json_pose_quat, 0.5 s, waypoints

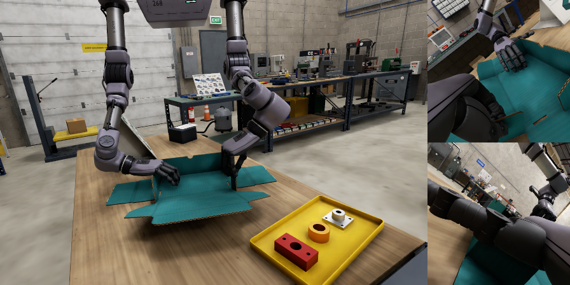R 305 -89 -3, 3 47 -88, 5 88 47, 59, tips 123 11 37, 24 86 126, 5 86 124, -14 86 121, -36 86 109. L 411 130 73, -6 -8 -100, -5 100 -8, 0, tips 15 -39 124, 21 -51 124, 5 -51 126, -11 -52 122, -28 -49 109. Base. Camera 1075 20 378, -95 8 -30, 11 99 -7
{"right": {"position": [0.305, -0.089, -0.003], "rotation": [0.008, 0.027, 0.970, 0.242], "gripper": 0.059, "thumb": [0.123, 0.011, 0.037], "index": [0.024, 0.086, 0.126], "middle": [0.005, 0.086, 0.124], "ring": [-0.014, 0.086, 0.121], "little": [-0.036, 0.086, 0.109]}, "left": {"position": [0.411, 0.130, 0.073], "rotation": [0.031, 0.023, -0.998, 0.039], "gripper": 0.000, "thumb": [0.015, -0.039, 0.124], "index": [0.021, -0.051, 0.124], "middle": [0.005, -0.051, 0.126], "ring": [-0.011, -0.052, 0.122], "little": [-0.028, -0.049, 0.109]}, "base": [0.000, 0.000, 0.000]}

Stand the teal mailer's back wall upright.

{"right": {"position": [0.301, -0.087, -0.010], "rotation": [0.007, 0.028, 0.970, 0.241], "gripper": 0.056, "thumb": [0.124, 0.012, 0.038], "index": [0.024, 0.085, 0.125], "middle": [0.005, 0.079, 0.127], "ring": [-0.015, 0.087, 0.122], "little": [-0.036, 0.085, 0.110]}, "left": {"position": [0.393, 0.130, 0.071], "rotation": [-0.069, 0.020, -0.997, 0.034], "thumb": [0.020, -0.071, 0.107], "index": [0.020, -0.037, 0.117], "middle": [0.005, -0.039, 0.119], "ring": [-0.011, -0.045, 0.119]}}
